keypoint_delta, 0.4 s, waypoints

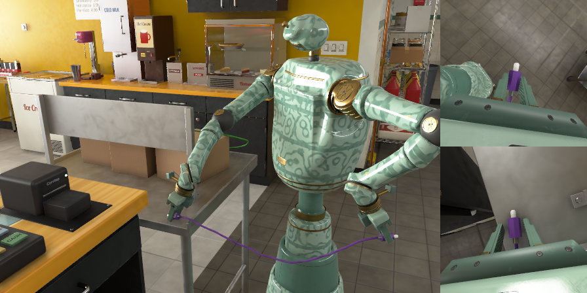R -190 730 1322, -35 92 19, 50 1 87, 41. L 511 676 1068, 50 86 5, 8 1 -100, 23. Base. Camera 750, -1 33 95, 100 2 0

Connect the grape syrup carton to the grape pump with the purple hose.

R500500501520501534481500466 L500500500498500523502500478 B500500500
